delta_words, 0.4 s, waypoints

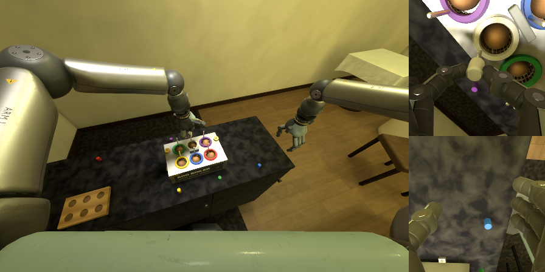R 428 583 425, 1 100 0, 42 -1 -91, 77, tips 0 -49 145, 23 47 147, 0 46 147, -23 47 146. L -75 540 443, 9 99 13, -43 15 -89, 11, tips 0 13 143, 23 -77 145, 0 -16 146, -23 -78 145. Base. Head 0 52. Camera 1613, 0 79 62, 100 0 0

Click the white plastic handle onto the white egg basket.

R right 1 tipaway 0 open 1t500499500i500500500m500501500r500500500 L left 1 down 5 away 3 tipnear 2 tipright 1 close 11t500471483i500499500m500549463r500499500 B500500500 E500500
